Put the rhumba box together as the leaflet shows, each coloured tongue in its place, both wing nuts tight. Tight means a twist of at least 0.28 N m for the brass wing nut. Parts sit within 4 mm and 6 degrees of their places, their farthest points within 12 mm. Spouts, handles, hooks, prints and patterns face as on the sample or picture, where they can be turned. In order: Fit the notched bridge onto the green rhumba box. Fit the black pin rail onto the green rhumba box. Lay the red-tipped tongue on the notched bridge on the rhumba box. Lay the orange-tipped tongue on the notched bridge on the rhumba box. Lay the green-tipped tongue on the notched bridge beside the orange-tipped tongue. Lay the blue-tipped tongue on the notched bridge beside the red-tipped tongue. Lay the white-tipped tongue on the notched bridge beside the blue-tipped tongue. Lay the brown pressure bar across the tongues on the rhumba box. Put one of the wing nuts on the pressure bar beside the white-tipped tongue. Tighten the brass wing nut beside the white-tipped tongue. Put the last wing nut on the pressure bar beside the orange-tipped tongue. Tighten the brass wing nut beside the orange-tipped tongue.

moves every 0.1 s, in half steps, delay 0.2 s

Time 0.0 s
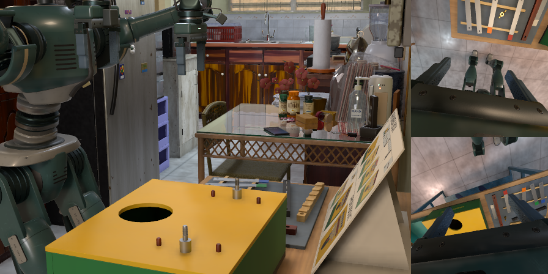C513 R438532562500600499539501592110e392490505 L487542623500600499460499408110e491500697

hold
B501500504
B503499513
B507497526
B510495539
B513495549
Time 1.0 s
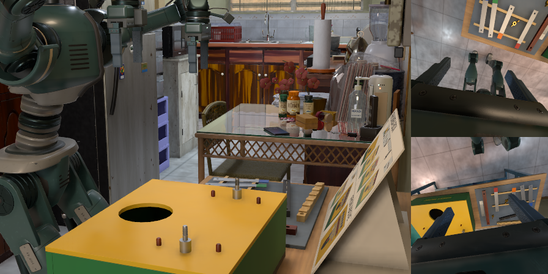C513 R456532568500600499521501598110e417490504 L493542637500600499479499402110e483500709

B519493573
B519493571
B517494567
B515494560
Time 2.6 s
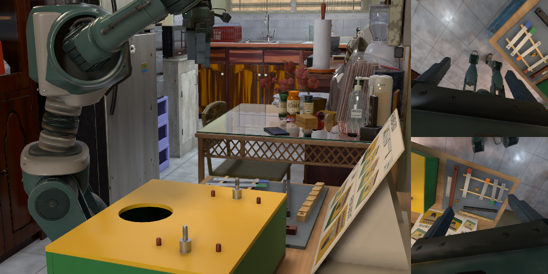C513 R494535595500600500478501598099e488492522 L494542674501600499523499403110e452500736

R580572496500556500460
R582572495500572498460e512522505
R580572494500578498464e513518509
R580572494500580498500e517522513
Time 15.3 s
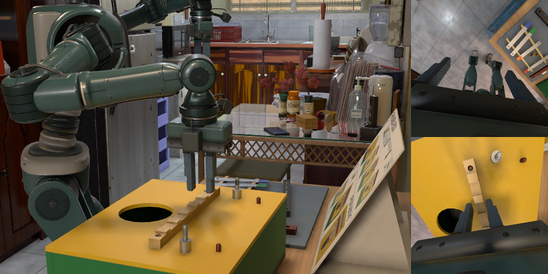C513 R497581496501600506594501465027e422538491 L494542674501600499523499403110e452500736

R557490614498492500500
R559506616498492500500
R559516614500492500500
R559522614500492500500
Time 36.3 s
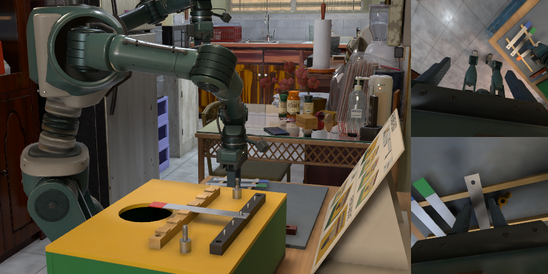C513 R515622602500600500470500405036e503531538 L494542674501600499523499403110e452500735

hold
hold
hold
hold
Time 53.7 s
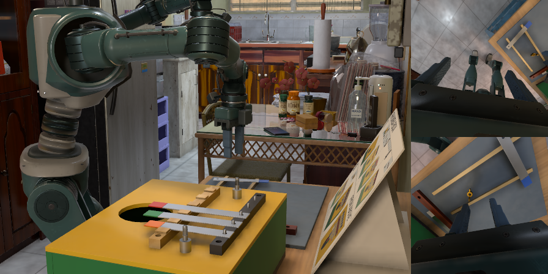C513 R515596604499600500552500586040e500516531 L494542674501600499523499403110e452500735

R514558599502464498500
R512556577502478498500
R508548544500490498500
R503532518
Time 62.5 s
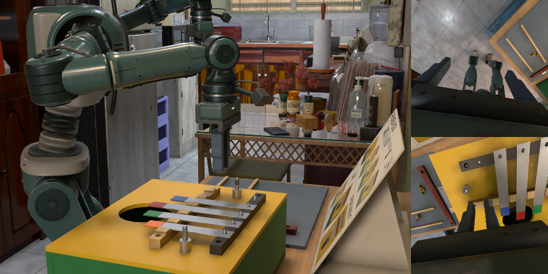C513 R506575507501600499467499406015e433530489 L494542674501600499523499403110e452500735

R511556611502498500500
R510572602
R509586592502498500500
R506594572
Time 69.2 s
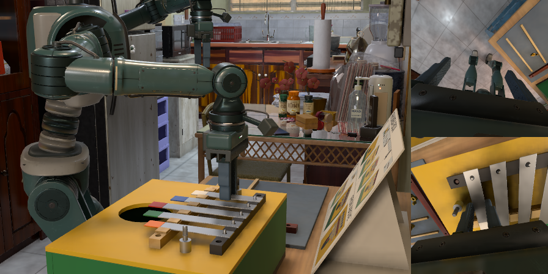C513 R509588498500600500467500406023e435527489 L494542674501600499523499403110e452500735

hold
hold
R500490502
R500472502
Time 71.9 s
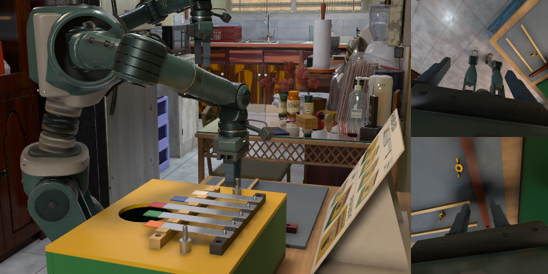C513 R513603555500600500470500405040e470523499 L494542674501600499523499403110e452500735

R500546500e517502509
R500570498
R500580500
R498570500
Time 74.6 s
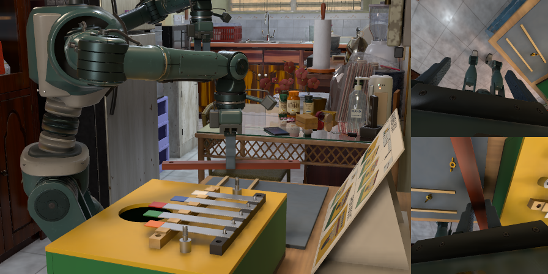C513 R511581536500600500513500401023e450523491 L494542674501600499523499403110e452500735

R485468389498430500500
R487480387498428500500
R487488385498428500500
R485498387500430500500
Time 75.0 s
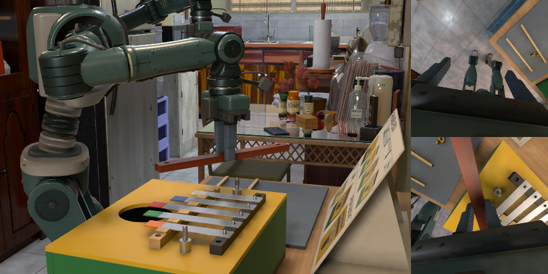C513 R508574515501600500556500417023e439527489 L494542674501600499523499403110e452500735

R485506387498434500500
R487514393498448500500e484510501
R490522406498464500500
R493526434498480500500
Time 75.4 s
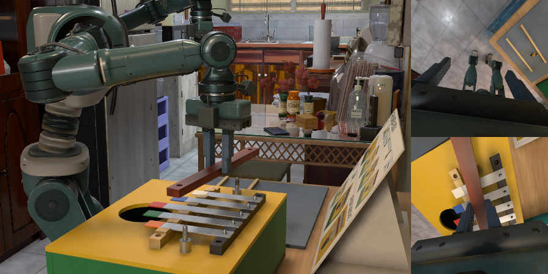C513 R504574487500600500591500458023e430530489 L494541674501600499523499403110e452500736

R495524464
R499512488
R502504498
hold
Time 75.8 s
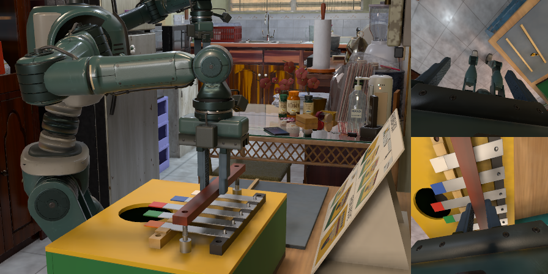C513 R503579477500600500594500467023e429530489 L494542674501600499523499403110e452500736

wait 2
R500504500
R500508500
R500510500
R500510500
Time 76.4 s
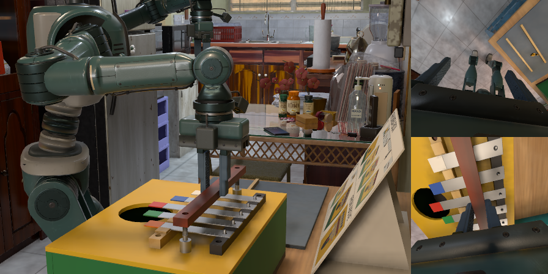C513 R503579477500600500594500467023e429530489 L494542674501600499523499403110e452500736

R500508500
R500508500
R500510502
R500510502
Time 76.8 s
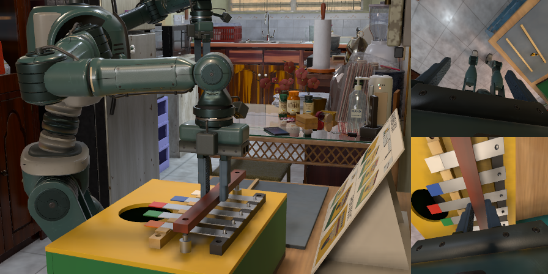C513 R503581477500600500594500467023e429530489 L494542674501600499523499403110e452500736

R500510500
R500510500
R500508500
R500508500
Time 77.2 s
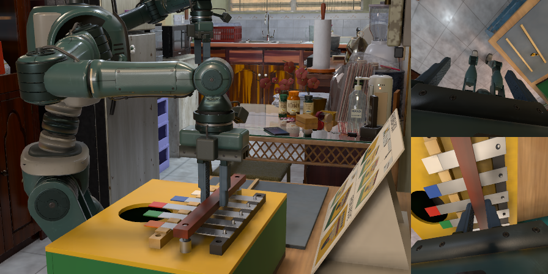C513 R503584477500600500594500467023e429529489 L494542674501600499523499403110e452500736

R500510500
R500510500
hold
hold
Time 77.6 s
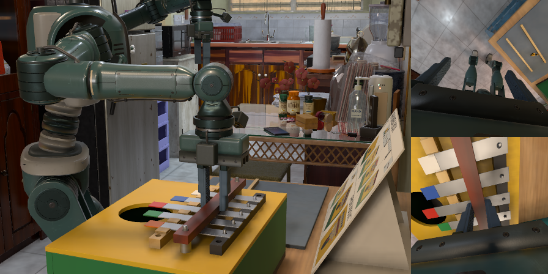C513 R503586477500600500594500467023e429529489 L494542674501600499523499403110e452500736

hold
R500500500
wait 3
R500500500500500500510
R500500500500500500508
hold
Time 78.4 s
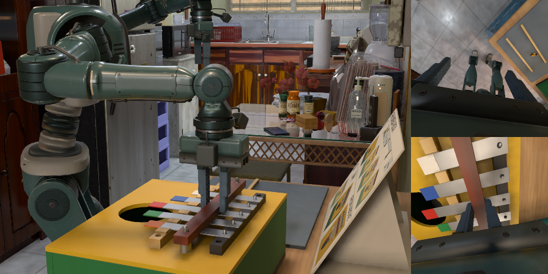C513 R503586477500600500594500467023e429529489 L494542674501600499523499403110e452500736

hold
R500494500
R500474502
R505456518500496500500
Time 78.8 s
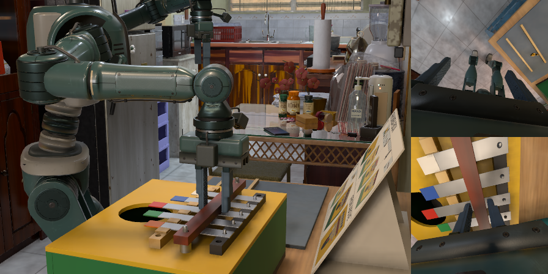C513 R503586477500600500594500467031e429529489 L494542674501600499523499403110e452500736

R518442551500488500500
R531446584500476500503
R541468609500460500500
R546494619500448500500
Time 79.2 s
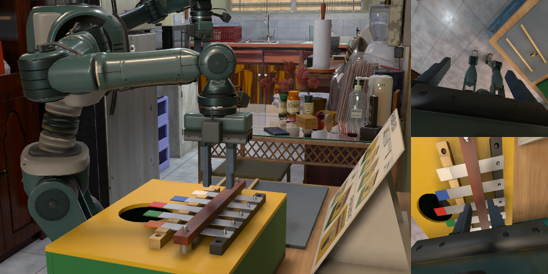C513 R507575488501600499597499476032e432528489 L494542674501600499523499403110e452500735

R546510623502442500500
R544522623502440500500
R544532621500440500500
R543542617500440500500
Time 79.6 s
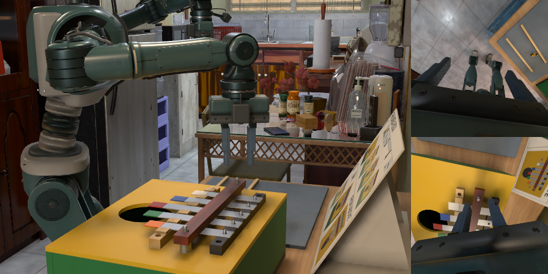C513 R516575511501600500599499513034e442524490 L494542674501600499523499403110e452500735

R541552613502440500500
R541562609502442500500e592486541 Le500500500
R538574603500442500500e592486549
R535582589500446498500
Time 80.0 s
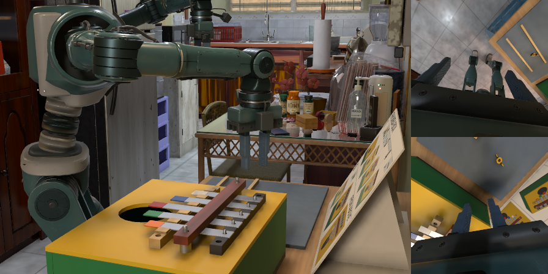C513 R526587540500600500579500561034e466520497 L494542674501600499523499403110e452500735

R528594570502458500500
R520592549502472500500
R510572525502486498500
R505546508
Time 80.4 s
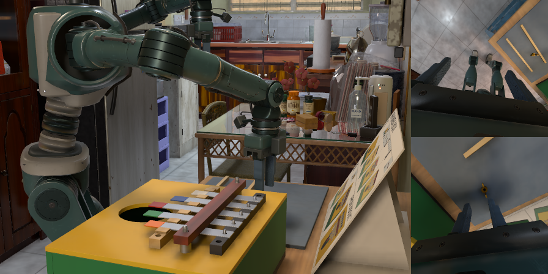C513 R532604556499600500557500582034e480521506 L494542674501600499523499403110e452500735

R502520500500500498500
hold
hold
R502522498
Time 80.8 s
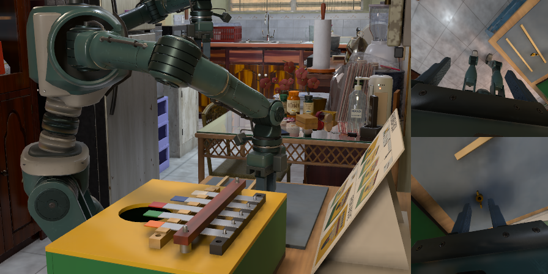C513 R533613558500600501554500584034e485525510 L494542674501600499523499403110e452500735

R502544498
R500550498
R500542500
R500524500
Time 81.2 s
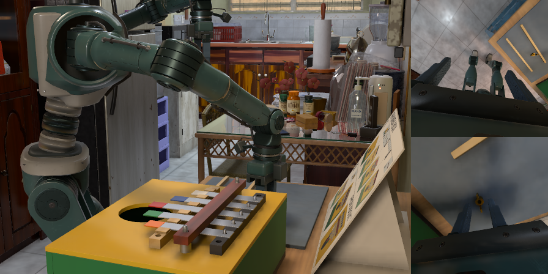C513 R533621558500600501554500584034e486528512 L494542674501600499523499403110e452500736

hold
hold
R500500500500500500475
hold
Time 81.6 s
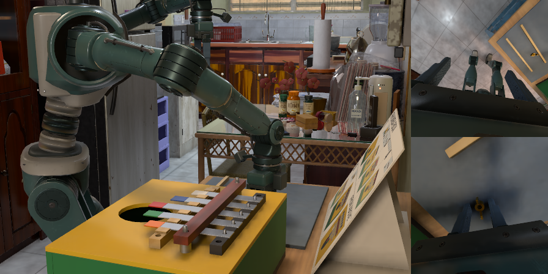C513 R533624558500600501554499584034e487529513 L494542674501600499523499403110e452500736

hold
hold
hold
hold
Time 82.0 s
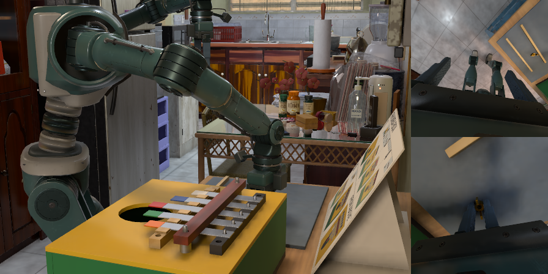C513 R533624558500600501554499584017e487529513 L494542674501600499523499403110e452500736

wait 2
R500480500
R498454494
R490428475
R482410455
R475406434
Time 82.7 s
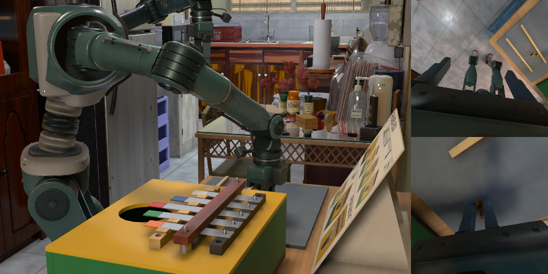C513 R533619557500600501554499584017e486527511 L494542674501600499523499403110e452500735

R469408418
R467410408
R464414403
R464422399
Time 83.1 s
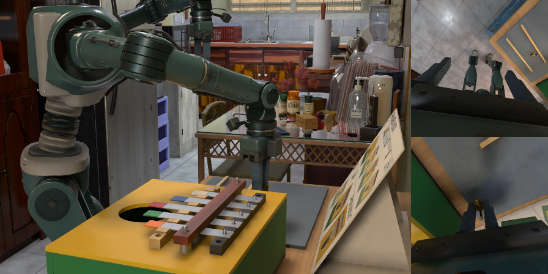C513 R526596541501600501554499584017e465522496 L494542674501600499523499403110e452500736

R464430399
R464448405
R469468414
R479494439e463514495
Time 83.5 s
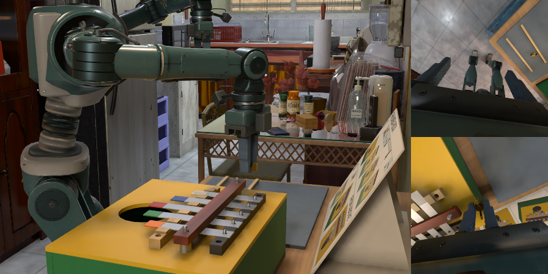C513 R519581522501600501554499584017e450523491 L494542674501600499523499403110e452500736

R489514469
R497514488
hold
hold
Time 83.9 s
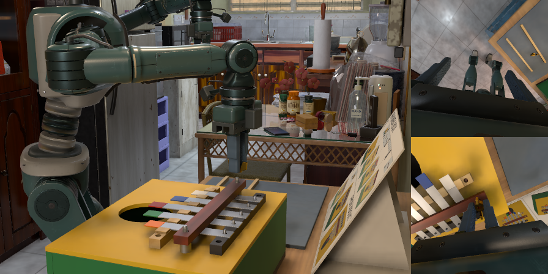C513 R514579508500600500554500584017e441525490 L494542674501600499523499403110e452500735

hold
R500502500
R500508500
R500510500
R500510500
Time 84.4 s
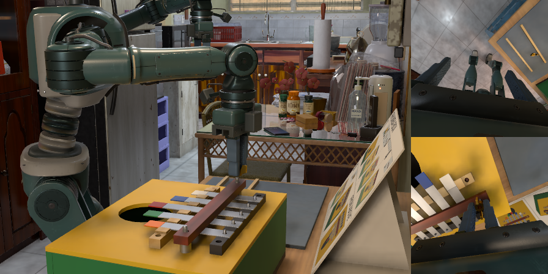C513 R514580508500600500554500584017e441525490 L494542674501600499523499403110e452500735

R500510500
R500510500
R500508500
R500504500
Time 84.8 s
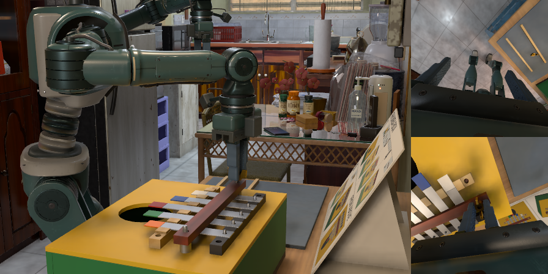C513 R514582508500600500554500584017e441525490 L494542674501600499523499403110e452500735

hold
hold
R500502500500534500500
R500500500500572500500
R500500500500594500500
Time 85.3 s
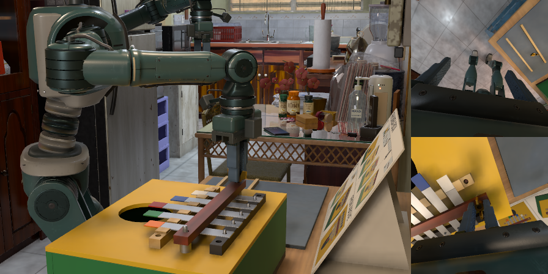C513 R514582508500600500556500583017e441525490 L494542674501600499523499403110e452500735

R500500500500602500500e500504502
R500500500500596500500
R500500500500582500536
R500500500500548500500
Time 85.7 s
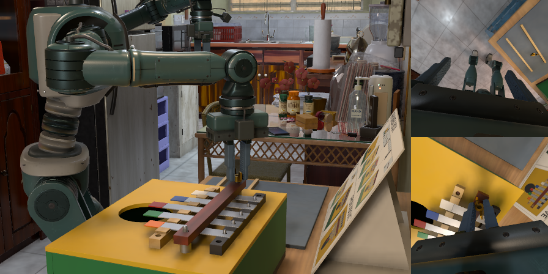C513 R514582508500600500597500526017e441525490 L494542674501600499523499403110e452500735

R500500500500516500500
R500500500
hold
hold
